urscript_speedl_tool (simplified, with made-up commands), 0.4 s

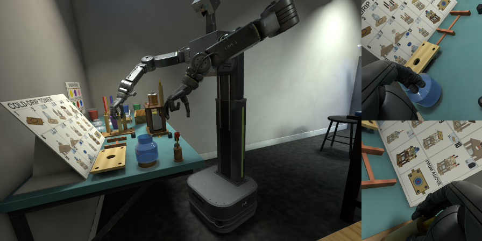R -387 185 954, 0 100 0, -63 0 -78, 19, tips 13 22 105, 20 53 105, 5 54 105, -8 34 55, -18 33 50. L -21 127 611, 0 100 0, 100 0 3, 65, tips 13 0 105, 20 -78 105, 5 -78 105, -8 -34 55, -18 -33 50. Base. Camera 1032, -2 24 97, 100 7 0

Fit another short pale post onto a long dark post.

right: speedl(in_tool([0.001, -0.001, -0.036, 0.00, 0.00, 0.00]), a=5)
right: rq_move(246)
right: set_thumb([0.001, 0.006, -0.002])
right: set_index([-0.001, -0.004, -0.001])
right: set_middle([0.000, -0.003, -0.001])
right: set_ring([0.000, 0.000, -0.006])
right: set_little([0.001, 0.000, -0.007])
left: speedl(in_tool([0.000, 0.000, 0.000, 0.00, 0.00, 0.00]), a=5)
left: rq_move(48)
left: set_thumb([0.000, 0.000, 0.000])
left: set_index([0.000, 0.000, 0.000])
left: set_middle([0.000, 0.000, 0.000])
left: set_ring([0.000, 0.000, 0.000])
left: set_little([0.000, 0.000, 0.000])
set_base([0.000, 0.000, 0.000])
